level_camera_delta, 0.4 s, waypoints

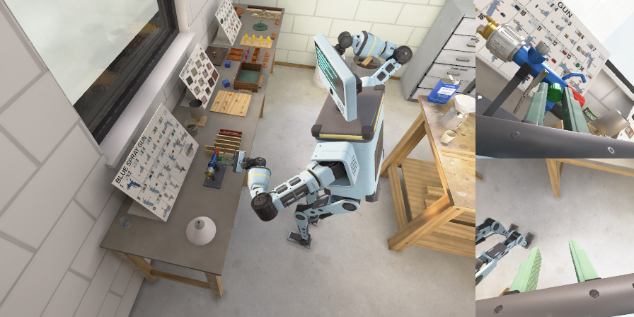R 516 917 1344, -33 94 -7, -23 -1 97, 40. L -83 1124 851, -98 0 20, 17 -49 86, 21. Base. Camera 2079, 0 79 61, 100 -1 0

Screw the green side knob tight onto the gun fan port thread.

L494499502500500500492 B500500500
